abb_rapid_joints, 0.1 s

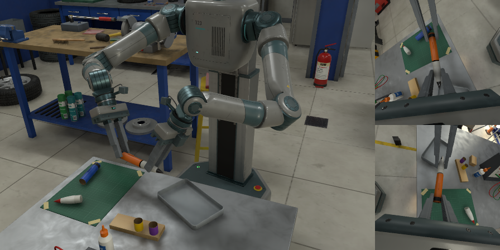R joints 68 22 -67 83 -107 67 -37, 740 14 93, 25 51 -82, 97 -6 26, 24. L joints 58 30 -46 85 -112 83 -58, 746 147 92, 26 -43 -87, -95 6 -31, 23. Torso joints 686. Camera 1409 735 704, -73 -50 -47, -55 83 -2
T_ROB_R: MoveAbsJ [67.9,22.0,-67.1,82.9,-106.8,66.5,-37.0], vmax, fine, tool0;
T_ROB_R: g_MoveTo 24.5;
T_ROB_L: MoveAbsJ [57.6,30.0,-45.8,85.4,-112.0,82.6,-58.2], vmax, fine, tool0;
T_ROB_L: g_MoveTo 22.8;
Set_torso [685.9];

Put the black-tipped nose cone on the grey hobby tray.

T_ROB_R: MoveAbsJ [67.8,22.0,-67.1,83.0,-106.9,66.5,-36.9], vmax, fine, tool0;
T_ROB_R: g_MoveTo 21.8;
T_ROB_L: MoveAbsJ [57.6,30.4,-45.7,85.2,-111.6,82.6,-58.8], vmax, fine, tool0;
T_ROB_L: g_MoveTo 13.2;
